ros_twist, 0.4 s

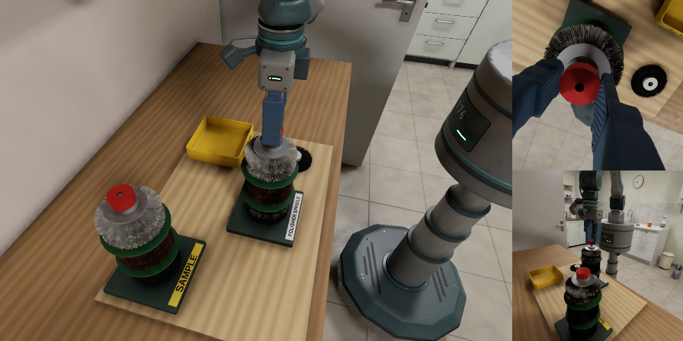R 616 209 1112, 0 -1 -100, -2 -100 1, 34. Camera 604 626 1443, 7 -67 -74, -99 -11 1

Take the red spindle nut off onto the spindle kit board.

twist: {linear: {x: 0.003, y: 0.008, z: 0.026}, angular: {x: 0.00, y: 0.00, z: 0.00}}
gripper: {position: 0.000}
